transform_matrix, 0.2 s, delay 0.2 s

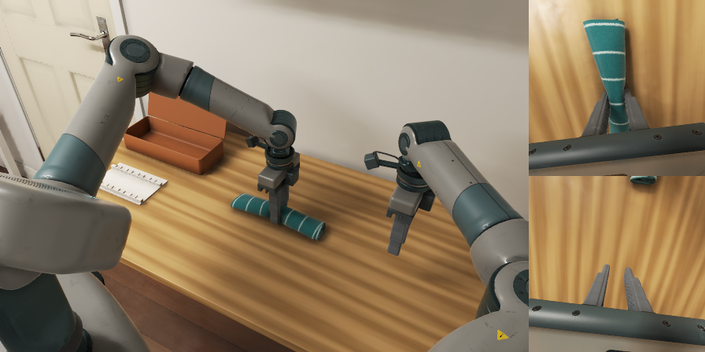R 692 2 102, 0 0 -100, 95 32 0, 29. L 619 300 16, 0 0 -100, 94 34 0, 27. Base. Camera 74 -306 778, 50 61 -61, 77 -64 -1
right matrix: -0.318 0.948 -0.001 0.692 0.948 0.318 0.001 0.002 0.001 0.000 -1.000 0.102; gripper: 0.029
left matrix: -0.335 0.942 -0.002 0.619 0.942 0.335 -0.003 0.300 -0.002 -0.002 -1.000 0.016; gripper: 0.027
base: 0.000 0.000 0.000

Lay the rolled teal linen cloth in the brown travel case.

right matrix: -0.318 0.948 -0.001 0.692 0.948 0.318 0.001 0.002 0.002 -0.001 -1.000 0.102
left matrix: -0.335 0.942 -0.001 0.618 0.942 0.335 -0.003 0.307 -0.002 -0.002 -1.000 0.065; gripper: 0.017
